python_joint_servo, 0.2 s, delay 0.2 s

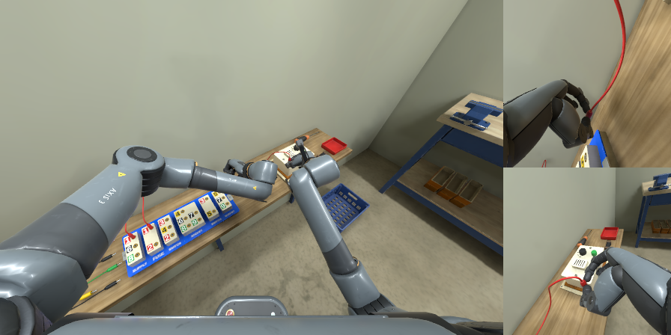R joints 5 12 -20 119 -8 -74 94, 588 -153 149, 46 55 -69, 65 -75 -16, 0, tips 17 34 109, 25 54 109, 6 45 63, -14 44 56. L joints 74 23 -102 85 40 -106 103, 582 95 59, -5 58 -81, -89 -40 -23, 0, tips 16 -36 108, 25 -56 109, 6 -45 62, -14 -42 56. Torso joints 722. Base. Head 0 48. Camera 129 0 626, 67 0 -74, 0 -100 0
right.servo_j([0.080, 0.209, -0.349, 2.075, -0.134, -1.287, 1.635])
right.gripper.move(0.000)
right.move_thumb(0.017, 0.034, 0.109)
right.move_index(0.025, 0.054, 0.109)
right.move_middle(0.006, 0.045, 0.063)
right.move_ring(-0.014, 0.044, 0.056)
left.servo_j([1.300, 0.407, -1.772, 1.483, 0.698, -1.845, 1.805])
left.gripper.move(0.000)
left.move_thumb(0.016, -0.036, 0.108)
left.move_index(0.025, -0.056, 0.109)
left.move_middle(0.006, -0.045, 0.062)
left.move_ring(-0.014, -0.042, 0.056)
torso.move(0.722)
base.move(0.000, 0.000, 0.000)
head.move(-0.001, 0.836)

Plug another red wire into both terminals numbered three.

right.servo_j([0.094, 0.235, -0.429, 2.164, -0.221, -1.432, 1.770])
right.move_thumb(0.022, 0.056, 0.095)
right.move_index(0.024, 0.036, 0.095)
right.move_middle(0.006, 0.045, 0.064)
right.move_ring(-0.014, 0.043, 0.056)
left.servo_j([1.256, 0.656, -1.595, 1.837, 0.653, -1.869, 2.140])
left.move_thumb(0.022, -0.059, 0.093)
left.move_index(0.023, -0.034, 0.093)
left.move_middle(0.006, -0.046, 0.062)
left.move_ring(-0.014, -0.043, 0.055)
